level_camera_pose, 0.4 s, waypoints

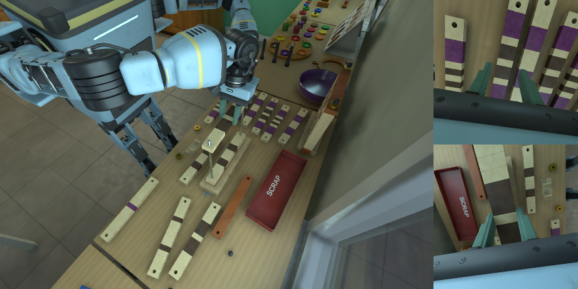R 28 454 428, -10 98 -17, -87 -1 50, 35. L 126 648 757, 10 98 18, 86 0 -51, 46. Base. Camera 733, -2 81 58, 100 2 0
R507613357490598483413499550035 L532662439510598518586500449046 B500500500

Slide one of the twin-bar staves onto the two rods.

R507634357489598484414499551000 L532674439511598517586500449046
